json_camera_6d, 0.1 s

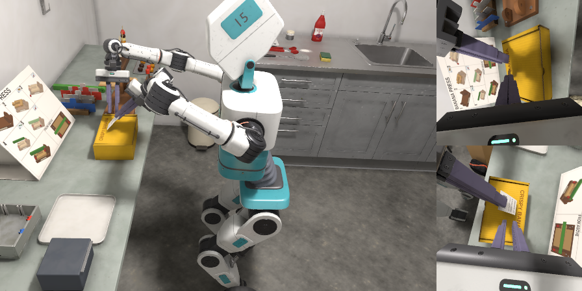R -442 -149 1445, -6 97 24, -99 -3 -15, 16. L -404 -123 1396, -76 51 40, 65 57 50, 0. Base. Camera 1750, 8 -81 -59
{"right": {"position": [-0.442, -0.149, 1.445], "rotation": [0.138, 0.249, -0.959, -0.988, -0.027, -0.149], "gripper": 0.016}, "left": {"position": [-0.404, -0.123, 1.396], "rotation": [-0.028, -0.644, 0.764, 0.648, 0.570, 0.505], "gripper": 0.000}, "base": [0.000, 0.000, 0.000]}

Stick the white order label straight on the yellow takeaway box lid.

{"right": {"position": [-0.442, -0.149, 1.445], "rotation": [0.138, 0.249, -0.959, -0.988, -0.027, -0.149], "gripper": 0.016}, "left": {"position": [-0.406, -0.127, 1.406], "rotation": [-0.023, -0.647, 0.762, 0.645, 0.573, 0.506], "gripper": 0.000}, "base": [0.000, 0.000, 0.000]}
